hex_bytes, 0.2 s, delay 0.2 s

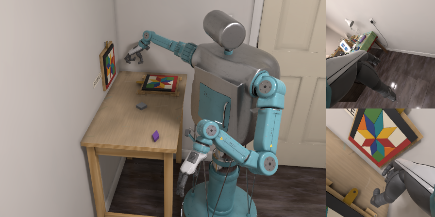R -196 915 2045, 0 100 0, -99 1 12, 30, tips 16 15 107, 16 78 108, 6 43 74. L 90 904 924, 0 100 0, 56 0 83, 96, tips 15 12 123, 21 -106 124, 4 -106 125. Base. Camera 1052, 0 53 85, 100 0 0

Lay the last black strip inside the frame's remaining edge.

done
